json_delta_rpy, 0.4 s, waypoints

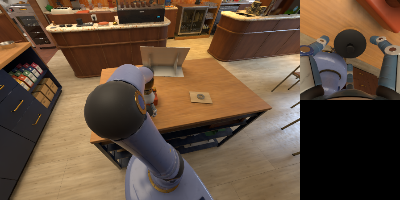R 371 -79 113, 1 0 -100, -30 -95 0, 106, tips 0 -63 147, 53 30 147, -52 30 147. Base. Head -30 48. Camera 8 111 645, 58 -34 -74, -50 -86 0

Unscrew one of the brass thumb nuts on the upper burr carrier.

{"arm": {"position": {"x": -0.1, "y": -0.7, "z": 5.8}, "rotation": {"roll": 0.0, "pitch": 0.2, "yaw": -0.1}, "grip": 0.76, "thumb": {"thumb_x": 0.0, "thumb_y": 0.5, "thumb_z": 0.0}, "index": {"index_x": 1.6, "index_y": 0.9, "index_z": -0.1}, "middle": {"middle_x": -1.7, "middle_y": 1.4, "middle_z": -0.2}}, "base": {"forward": 0.1, "left": 0.2, "turn_left": 0.0}}
